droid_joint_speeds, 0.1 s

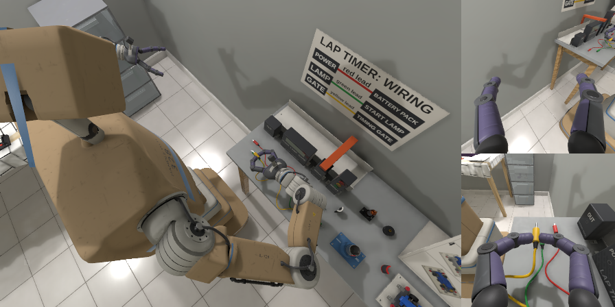R joints 39 47 -60 87 -46 26 118, 368 -131 74, 4 90 -44, 100 -5 0, 6, tips 0 -15 129, 0 8 131. L joints -33 45 56 109 -70 21 132, 326 443 197, 72 -56 -41, -60 -80 2, 126, tips 0 75 146, 0 -74 147. Torso joints 536. Base. Camera 126 -363 917, 18 34 -92, 76 -64 -9

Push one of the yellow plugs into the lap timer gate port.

[-0.64, 0.36, 0.43, 0.58, 0.63, -0.50, 0.45, 1.00, 0.000, 0.000, 0.000, 0.000, 0.000, 0.000, 0.00, 0.00, 0.00, 0.00, 0.00, 0.00, 0.00, 0.00, 0.000, 0.000, 0.000, 0.000, 0.000, 0.000, 0.000, 0.000, 0.000, 0.00]
